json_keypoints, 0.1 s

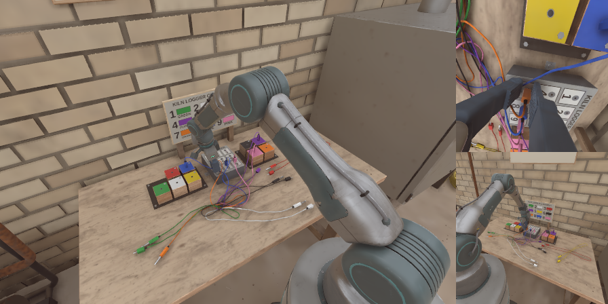R 697 5 75, 1 -19 -98, 98 -18 5, 19. Base. Camera 45 324 760, 66 -40 -64, -54 -84 -3
{"arm": {"points": [695.2, 27.7, 192.9, 677.6, 8.6, 74.2, 715.5, 1.8, 76.0]}, "base": [0.0, 0.0, 0.000]}

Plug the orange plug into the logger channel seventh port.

{"arm": {"points": [694.2, 27.4, 193.8, 672.5, 9.5, 74.7, 719.2, 1.0, 77.0]}}
